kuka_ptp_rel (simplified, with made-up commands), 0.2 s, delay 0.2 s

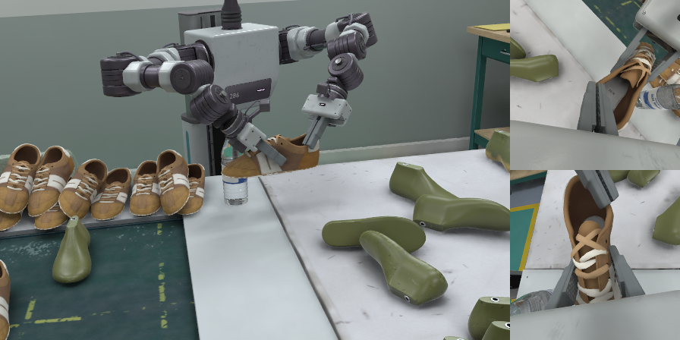R joints 101 57 -97 86 -56 37 -122, 584 -235 156, 17 70 -69, 97 -25 -2, 46. L joints 104 2 -104 63 -35 25 -88, 637 -190 183, 15 -70 -69, -98 -20 0, 2. Torso joints 644. Camera 1683 -1073 644, -77 54 -35, 58 81 -4

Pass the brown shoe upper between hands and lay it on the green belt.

R: GRIP(44.6)
L: PTP_REL {A1 -0.03, A2 0.01, A3 0.06, A4 0.13, A5 -0.04, A6 -0.25, A7 0.20}
L: GRIP(32.3)
